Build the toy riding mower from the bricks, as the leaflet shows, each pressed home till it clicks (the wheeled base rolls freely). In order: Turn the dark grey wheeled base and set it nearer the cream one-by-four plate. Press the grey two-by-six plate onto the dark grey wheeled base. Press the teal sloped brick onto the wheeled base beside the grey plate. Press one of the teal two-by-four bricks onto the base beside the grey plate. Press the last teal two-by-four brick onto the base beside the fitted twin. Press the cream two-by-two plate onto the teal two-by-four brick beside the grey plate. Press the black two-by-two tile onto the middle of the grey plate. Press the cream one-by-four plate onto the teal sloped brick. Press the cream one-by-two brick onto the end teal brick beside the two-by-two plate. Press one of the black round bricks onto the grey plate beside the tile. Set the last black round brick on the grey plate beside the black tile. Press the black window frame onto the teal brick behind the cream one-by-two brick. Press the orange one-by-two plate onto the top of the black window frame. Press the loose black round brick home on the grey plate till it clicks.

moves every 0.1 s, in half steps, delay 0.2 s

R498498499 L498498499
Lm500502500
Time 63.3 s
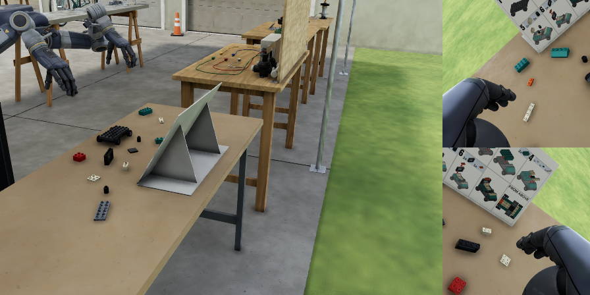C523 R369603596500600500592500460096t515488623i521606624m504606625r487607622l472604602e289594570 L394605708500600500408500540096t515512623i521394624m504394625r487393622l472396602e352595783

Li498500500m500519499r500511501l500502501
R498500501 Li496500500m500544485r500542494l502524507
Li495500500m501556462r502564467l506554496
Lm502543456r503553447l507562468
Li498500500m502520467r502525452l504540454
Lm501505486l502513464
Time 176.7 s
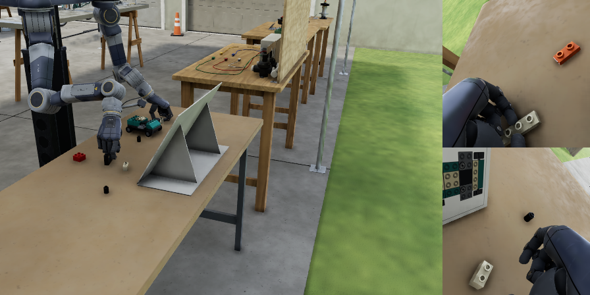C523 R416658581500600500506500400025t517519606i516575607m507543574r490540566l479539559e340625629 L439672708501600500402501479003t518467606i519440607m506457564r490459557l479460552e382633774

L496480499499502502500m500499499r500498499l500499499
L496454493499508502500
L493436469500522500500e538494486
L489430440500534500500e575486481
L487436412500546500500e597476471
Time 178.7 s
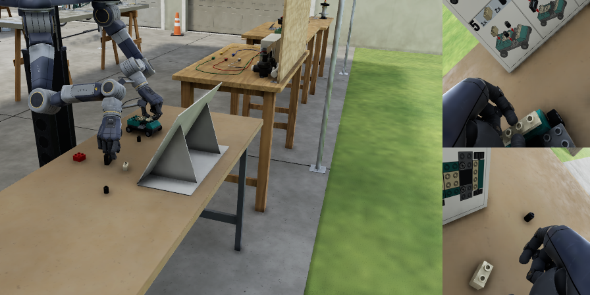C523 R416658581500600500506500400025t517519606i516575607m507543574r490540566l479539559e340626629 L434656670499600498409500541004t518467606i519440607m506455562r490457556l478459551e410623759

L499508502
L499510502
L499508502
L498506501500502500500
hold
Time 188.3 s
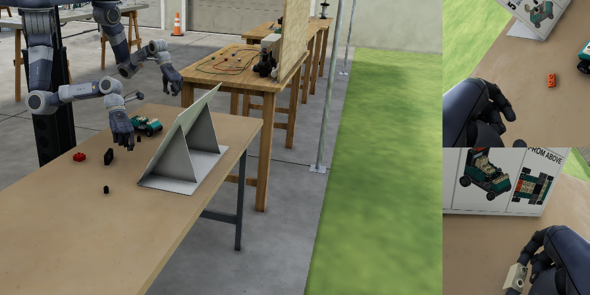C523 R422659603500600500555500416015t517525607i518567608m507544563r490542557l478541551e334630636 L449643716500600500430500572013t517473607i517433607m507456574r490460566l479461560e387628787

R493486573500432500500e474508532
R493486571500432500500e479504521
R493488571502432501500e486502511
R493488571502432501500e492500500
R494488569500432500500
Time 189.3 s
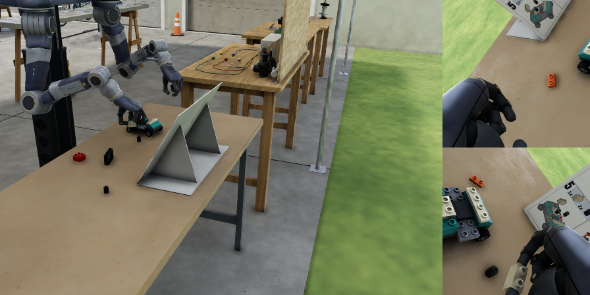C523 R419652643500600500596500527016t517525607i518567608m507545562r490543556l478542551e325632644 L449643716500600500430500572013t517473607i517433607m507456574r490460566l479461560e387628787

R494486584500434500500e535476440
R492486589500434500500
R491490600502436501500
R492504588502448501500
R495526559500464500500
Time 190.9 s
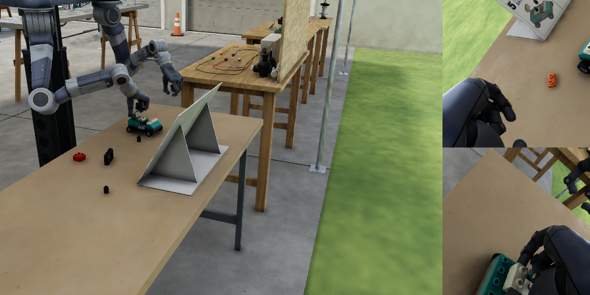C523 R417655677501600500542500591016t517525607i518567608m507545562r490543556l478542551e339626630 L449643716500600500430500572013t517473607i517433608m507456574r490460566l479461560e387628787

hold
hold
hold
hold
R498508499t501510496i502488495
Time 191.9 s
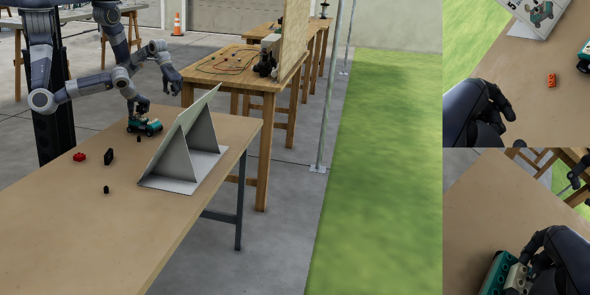C523 R417658677502600500543499590016t517525606i517567608m507545562r490543556l478542551e338627631 L449643716500600500430501572013t517473607i517433607m507456574r490460566l479461560e387628787

hold
hold
hold
hold
hold
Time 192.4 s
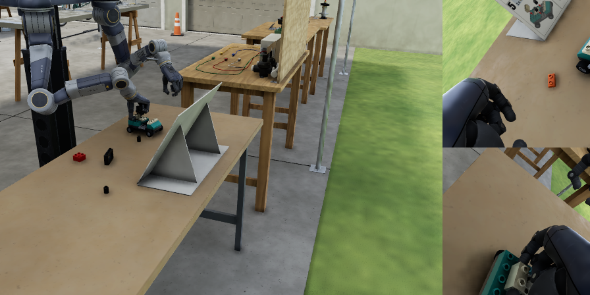C523 R417658677502600500543499590016t517525606i517568607m507545562r490543556l478542551e338627631 L449643716500600500430500572013t517473607i517433608m507456574r490460566l479461560e387628787

hold
hold
hold
R498512501i502486494
R498506501t500506499i501493498
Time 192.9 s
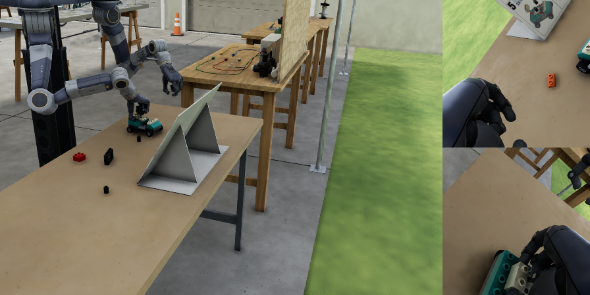C523 R417658677502600500543499590016t517525606i517568607m507545562r490543556l478542551e338627631 L449643716500600500430500572013t517473607i517433608m507456574r490460566l479461560e387628787

R500498500500500500500t500499500i500499500 L499500496
R500496500t500498500i500501500 L493502475500502500500
R498492499t500496501i500503500 L486504450500506500500
R497470495t499496501i499505500 L477506422500512500500
R497450482501506498500t499495500i499506500m500499503r500499502l500499502e506486479 L469508401500516500500
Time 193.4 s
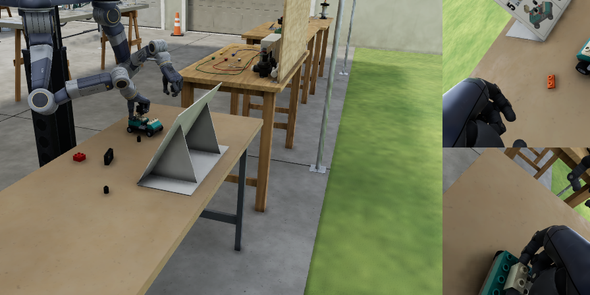C523 R418658677502600500543499590017t517524606i517568608m507545562r490543556l478542551e338627631 L449643714500600500431500572013t517473607i517433607m507456574r490460566l479461560e388628786

R495450446500520500500t499498500m500498507r500499504l500499503 L468510392501518498500
R492464408500532500500m500498508r501497505l501498506 L467512388500520500500e572478455
R491482384502542501500m500499507r500499506l501499504 L468512386498522499500e572474447
R489496376502550501500m500500505r500500504 L468510386498524499500
R491502372499556502500t501500500r500501503l500500502 L467510388498524499500
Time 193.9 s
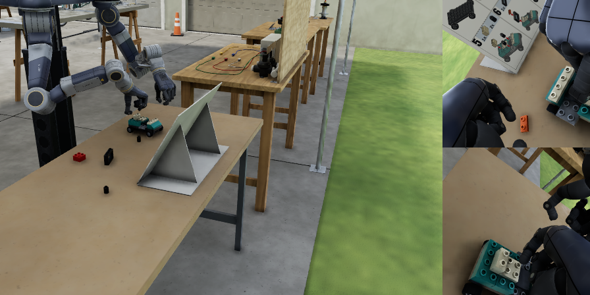C523 R417648666502600500554499584025t516519607i516575608m507543568r490541560l478540554e335625628 L442646688500600501442499582013t517473607i517433608m507456574r490460566l479461560e404625777

R492502372498562501500m500501502r500500502 L469512388498522499500
R492502374498566501500r500500502l500500502 L470518393498518499500
R492502374500568500500e481502507 L473526404498514499500e524472426
R491502376500568500500r500500501 L481538438498510499500
R491502378499568502500l501500501 L492544470498506499500
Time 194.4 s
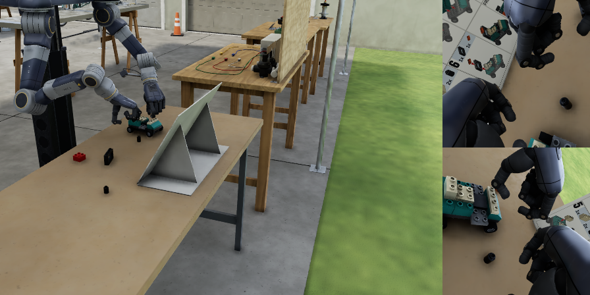C523 R415648631501600500590499543025t516519607i516575608m507544574r490540565l478540558e324628633 L434650657500600501460499592013t517473607i517433608m507456574r490460566l479461560e419617757

R492502381498570501500 L498530493
R494502381498570499500
R495502379500570500500l500499501e511486472 L499500504
R493500377499570502500e514480460
R494500375498568501500e522478456
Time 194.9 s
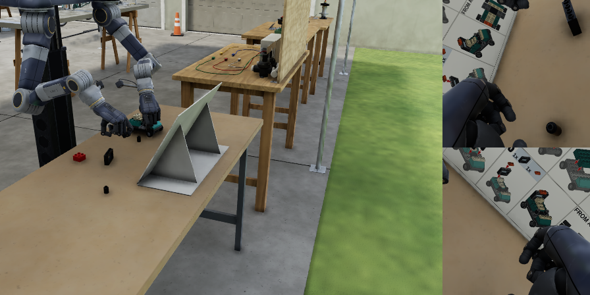C523 R413649597501600500598499480025t517519607i516575608m507544574r490541566l479540559e323627631 L432657648500600500465500594013t517473607i517433608m507456574r490460566l479461560e419615750

R494500375498564499500e528474454
R494500375498560499500e533468452
R494502375498556499500e540460449
R495506377498550499500e545456449
R496512388498542501500e545454453
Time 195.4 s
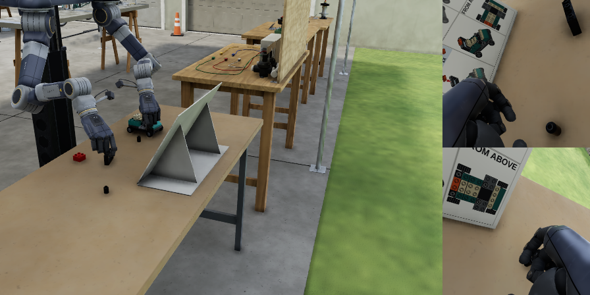C523 R411650562500600501568501426025t517519607i516575608m507544574r490540566l479539560e329621620 L432657648500600500465500594013t517473607i517433608m507456574r490460566l479461560e419616750

R498530422498528501500
R500540458498516499500
R500530485498508499500
hold
hold
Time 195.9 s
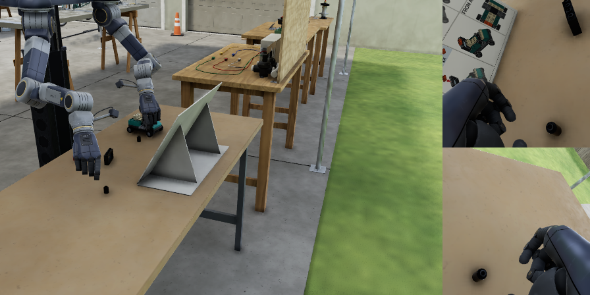C523 R410656537500600501540501408025t517519607i516575608m507544574r490540566l479539560e339612610 L432657648500600500465500594013t517473607i517433608m507456574r490460566l479461560e419616750

hold
hold
hold
R501498504
hold
R501498504
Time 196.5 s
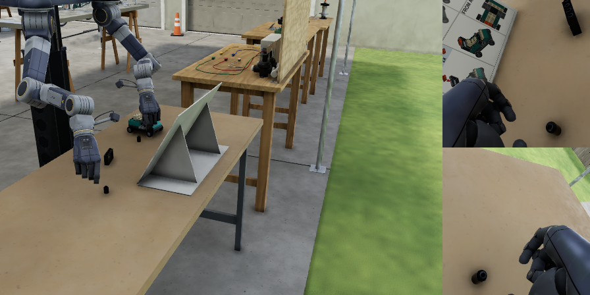C523 R411658536500600500539500408025t517519607i516575608m507544574r490540566l479539560e339612610 L432657648500600500465500594013t517473607i517433608m507456574r490460566l479461560e419616750

hold
hold
hold
L486506498
L471516493
L465534492
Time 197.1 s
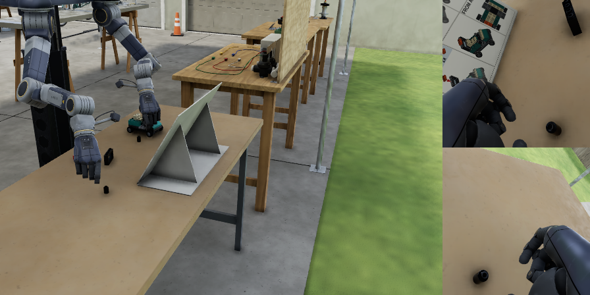C523 R411658536500600500539500408025t517519607i516575608m507544574r490540566l479539560e339612611 L432657648500600500465500594013t517473607i517433608m507456574r490460566l479461560e419616750

L469546493
R499496502 L480546496
L492538500
L497524503
hold
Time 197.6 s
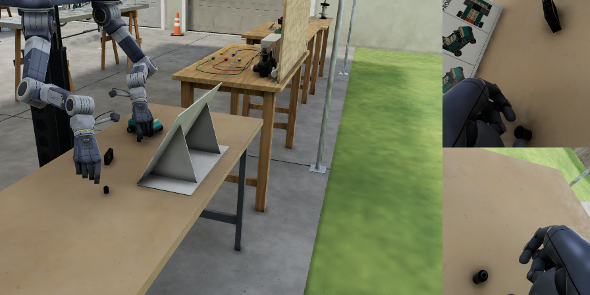C523 R411657536500600500539500408025t517519607i516575608m507544574r490540566l479539560e339612611 L425668645500600500465500594013t517473607i517433608m507456574r490460566l479461560e415619749

hold
hold
L499498502t500495500i500505500
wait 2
Li500505500
Lt500499500i500505500
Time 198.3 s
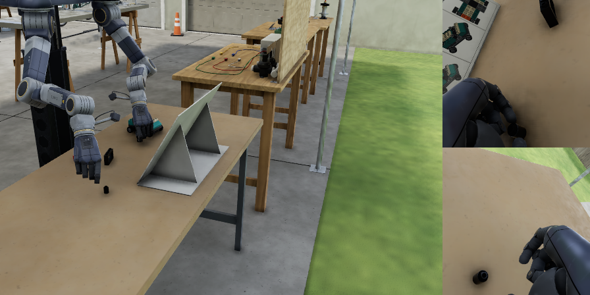C523 R411657536500600500539500408025t517519607i516575608m507544574r490540566l479539560e339612611 L425670645500600500465500594009t517470607i518437608m507456574r490460566l479461560e414620749

L499498502t500498500
Lt500501499i500501499
Lt501497498i501503498m500500498r500499498l500499498
Lt501494496i501506496m500500497r500500497l500500497
Lt501493497m500500497l501500497
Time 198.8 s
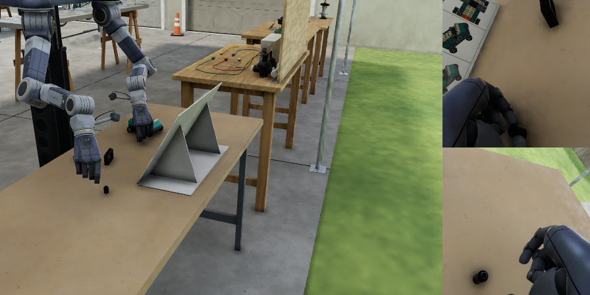C523 R411657536500600500539500408025t517519607i516575608m507544574r490540566l479539560e339612611 L425670645500600500465500594005t517469607i518441608m507456574r490460566l479461560e414620749

Lt500493497i501508497m500500497r500500497l501500497
Lm500500497r500500497
Lm500500497l500500498
Lm500500497r500500497l500500498
hold
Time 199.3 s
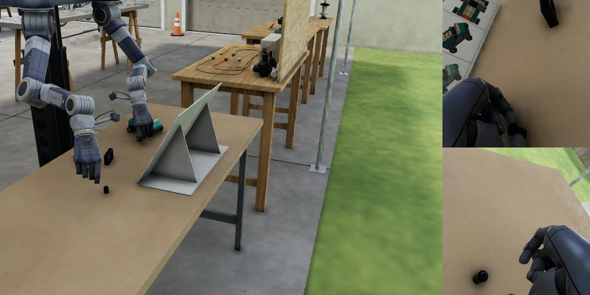C523 R411657536500600500539500408025t517519607i516575608m507544574r490540566l479539560e339612611 L425670645500600500465500594003t518467606i518441608m507456570r490460562l479461556e414620749

Rt500504500i500495500 L499486504500502500500m500500497r500499497l500499498
L500464506500504500500e516488503
Ri500495500 L504442520500512500500m500500497r500499498l500499498e524484518
Ri500495500 L509428547498526501500e527484542
L514426571498538501500
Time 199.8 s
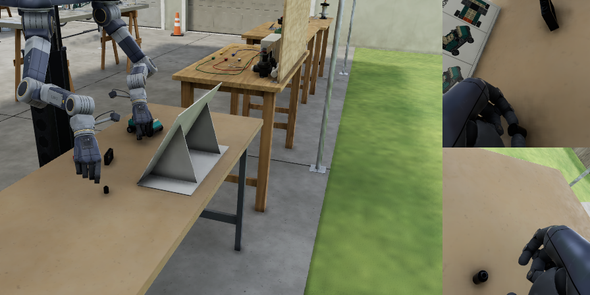C523 R411657536500600500539500408021t517522607i517571608m507544574r490540566l479539560e339612611 L425666646500600500466500594003t518467606i518441608m507456565r490460558l479460553e415619749

Rt500503500i500498500 L518434591499546502500i502508495m500499499r499499499l500499499
Rt501503500 L520446600499548502500
Rt500500499i500498499 L519458602499546502500
Rt501504498i501494498m500500498r500500498l500500498 L514480584499536502500r500498499
Rt500501499i500498499m499500500r500500501l500500499 L509512555502520501500
